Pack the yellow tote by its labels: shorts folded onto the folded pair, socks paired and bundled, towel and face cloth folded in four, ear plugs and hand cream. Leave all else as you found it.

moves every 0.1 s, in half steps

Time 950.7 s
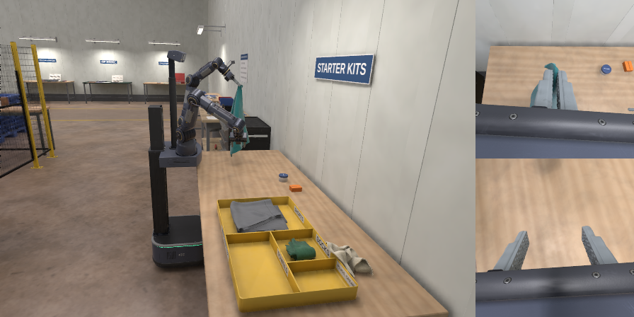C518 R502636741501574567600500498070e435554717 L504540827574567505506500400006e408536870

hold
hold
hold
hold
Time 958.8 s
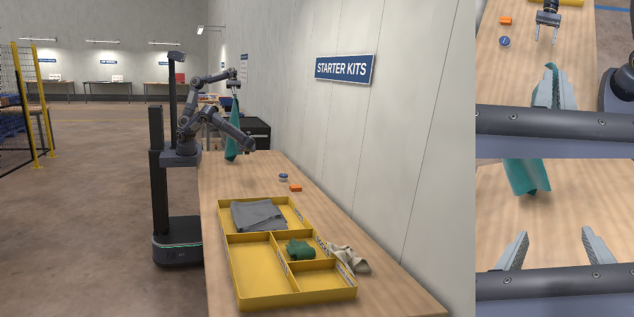C518 R516648755497546589600500504070e453576705 L494558826511567427401500484006e414541887

R509502531500488500497
R511504543500484500500
R512506549502482500500
R510508551502480500500
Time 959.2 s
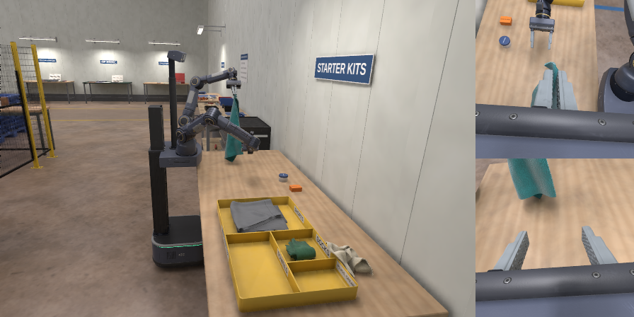C518 R520649764485545588599500516067e460580708 L494558826511567427401500484006e414541887

R508510551502480500500
R505510554502480500496
R502510552502480500494
R498510551502480500500
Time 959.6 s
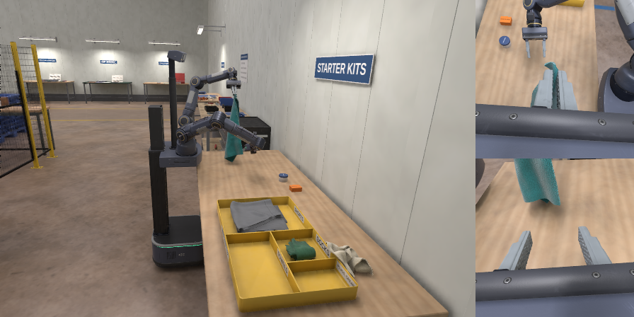C518 R521652776471544585595500532061e469587714 L494558826511567427401500484006e414541887

R494510550500480500500
R490512550500482500500
R488514551502484500500
R485514547502484500500
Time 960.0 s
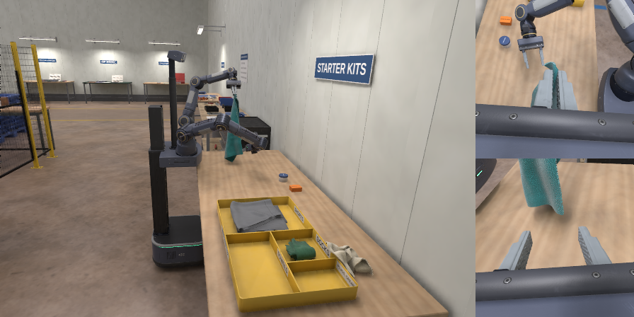C518 R519655786460543581589500545061e476591719 L494558826511567427401500484006e414541887

R484516549500484500500
R482518552500486500500
R484518549500486500500
R481518548502486502500
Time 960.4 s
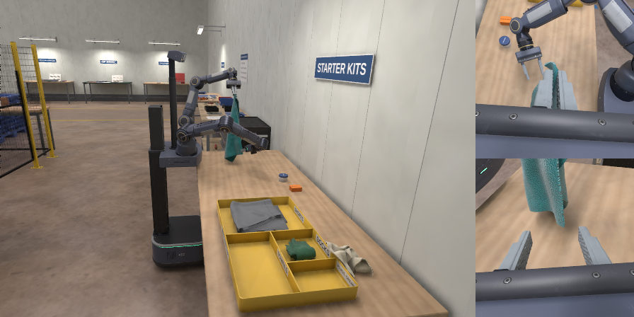C518 R516659797450543576584500555061e481595726 L494558826511567427401500484006e414541887

R481518546502488500500
R481520544500490500500
R478520542500494500500
R474520543
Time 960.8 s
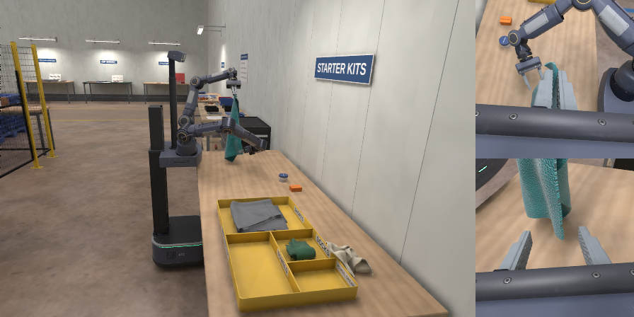C518 R512664807446542573580500560061e485598731 L494558826511567427401500484006e414541887

R470520537
R473516531
R476514524
R482508517
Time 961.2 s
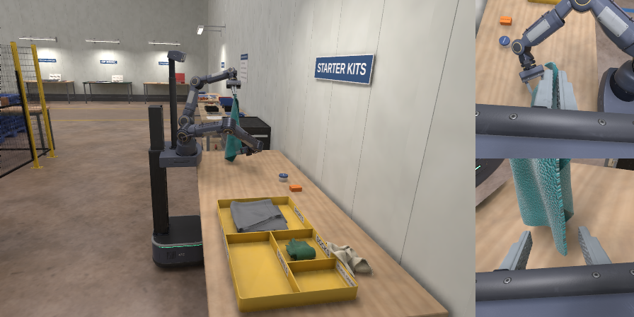C518 R506668813446542573580500560061e485599732 L494558826511567427401500484006e414541887

R487504510
hold
R498500500
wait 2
R496498501500500500493
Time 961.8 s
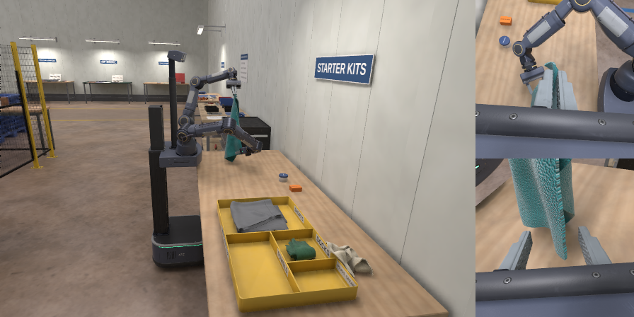C518 R506669814446542573580500560061e486599733 L494558826511567427401500484006e414541887

hold
R498498500
hold
hold
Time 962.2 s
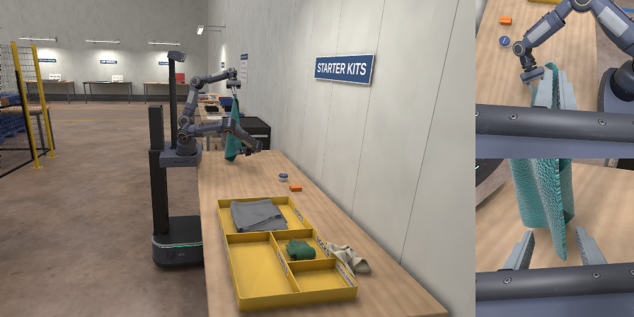C518 R505669814446542573580500560054e486599733 L494558826511567427401500484006e414541887

hold
R498500500500500500486
hold
hold
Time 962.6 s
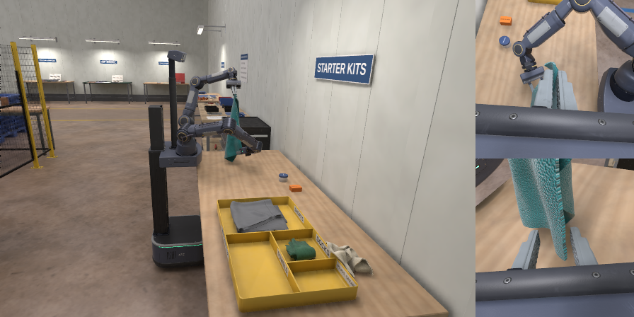C518 R505669814446542573580500560040e486599733 L494558826511567427401500484006e414541887

hold
R498498500500500500486
hold
hold
hold
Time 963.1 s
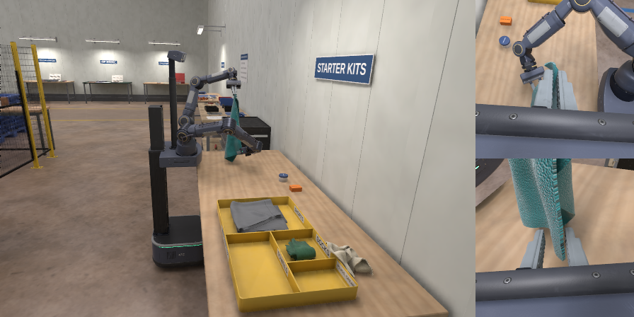C518 R506669814446542573580500560026e486599733 L494558826511567427401500484006e414541887

R498498500500500500487
hold
hold
hold
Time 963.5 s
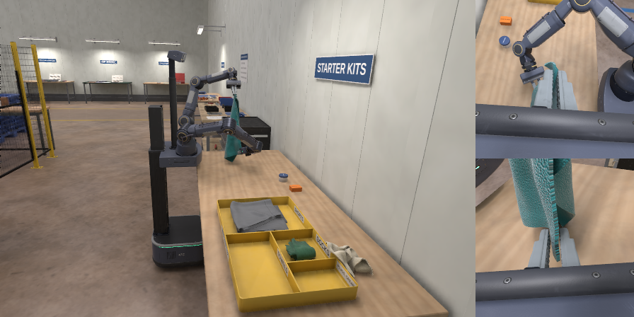C518 R506669814446542573580500560013e486599733 L494558826511567427401500484006e414541887

R498498500500500498495
hold
R498498500500500500503
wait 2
R498500500500500500497
